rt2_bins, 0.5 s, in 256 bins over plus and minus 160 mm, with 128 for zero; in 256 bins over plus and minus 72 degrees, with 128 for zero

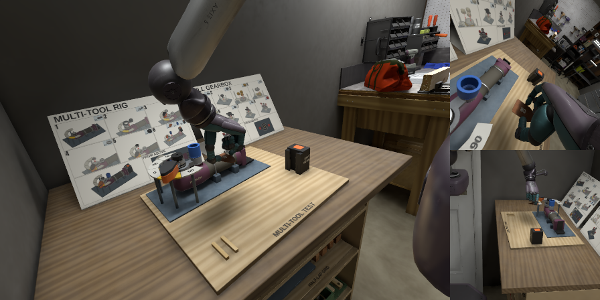R 539 78 132, 1 0 -100, 15 -99 1, 16, tips 17 25 107, 17 67 108, 6 44 63, -10 42 56, -22 42 51. Base. Camera 106 313 373, 81 -44 -40, -52 -85 -12

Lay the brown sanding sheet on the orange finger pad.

0 160 204 140 128 128 70 252 128 128 128 128 128 128 128 128 128 128 128 128 128 128 128 128 128 128
